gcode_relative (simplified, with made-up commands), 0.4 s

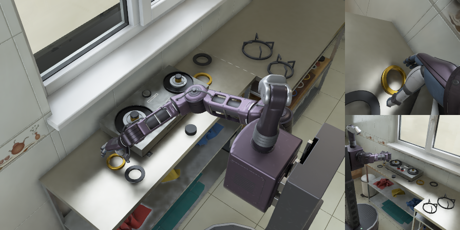R 576 117 23, 0 -1 -100, 94 35 0, 81, tips 13 -16 100, 18 92 103, 4 92 104, -11 92 101, -24 89 85. Base. Camera -135 659 1232, 41 -53 -74, -79 -61 0

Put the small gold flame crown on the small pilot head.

G91 G1 X-0.8 Y0.3 Z-14.0
M100 (thumb) -0.1 2.1 1.4
M100 (index) 0.0 -0.8 0.5
M100 (middle) 0.0 -0.1 0.7
